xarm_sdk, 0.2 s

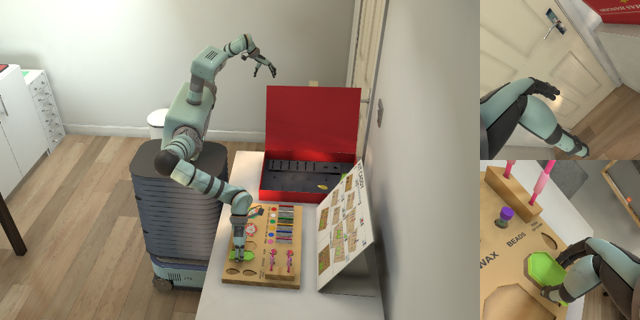R 373 -610 45, 0 0 -100, 0 -100 0, 41, tips 13 12 104, 18 65 105, 3 66 105. L 361 432 247, 0 0 -100, -100 0 0, 81, tips 13 11 103, 18 -89 104, 4 -89 105. Base. Camera 566 -1686 1266, -13 80 -59, 99 14 -4
right.set_servo_cartesian([372.7, -610.2, 45.3, 179.8, 0.1, -0.1])
right.set_gripper_position(435)
right.move_thumb(13.0, 11.9, 104.2)
right.move_index(17.6, 65.5, 105.5)
right.move_middle(3.4, 66.1, 105.5)
left.set_servo_cartesian([360.7, 432.2, 246.6, 179.8, 0.0, -90.1])
left.set_gripper_position(850)
left.move_thumb(13.3, 10.9, 102.8)
left.move_index(18.0, -89.1, 103.9)
left.move_middle(3.9, -89.2, 105.2)
base.move(0.0, 0.0, 0.0)

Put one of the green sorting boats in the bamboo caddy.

right.set_servo_cartesian([372.9, -610.4, 41.7, 179.9, 0.1, 0.2])
right.set_gripper_position(277)
right.move_thumb(12.8, 18.6, 103.6)
right.move_index(17.5, 60.8, 104.4)
right.move_middle(3.4, 63.3, 105.3)
left.set_servo_cartesian([360.5, 432.2, 246.7, 179.8, 0.1, -90.1])
left.move_thumb(13.2, 10.9, 102.7)
left.move_index(17.2, -89.8, 104.0)
left.move_middle(3.9, -88.8, 105.2)
